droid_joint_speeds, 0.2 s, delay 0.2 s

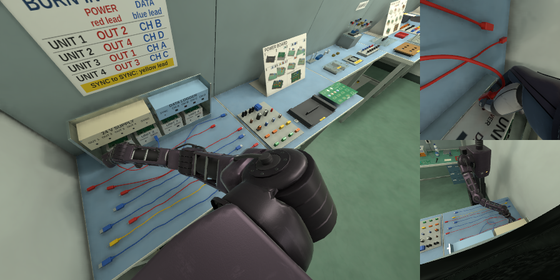R joints 41 4 -49 60 18 -42 -57, 636 23 922, 70 -31 -64, 18 95 -26, 0, tips 17 34 104, 13 52 105, 6 38 53, -8 37 47, -18 35 43. Torso joints 815. Base. Head -45 55. Camera 102 -52 1525, 40 -40 -82, -71 -71 0

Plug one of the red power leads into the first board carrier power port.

[0.00, 0.00, 0.00, 0.00, 0.00, 0.00, 0.00, 1.00, 0.000, 0.000, 0.000, 0.000, 0.000, 0.000, 0.000, 0.000, 0.000, 0.000, 0.000, 0.000, 0.000, 0.000, 0.000, 0.000, 0.000, 0.000, 0.00, 0.00, 0.00]
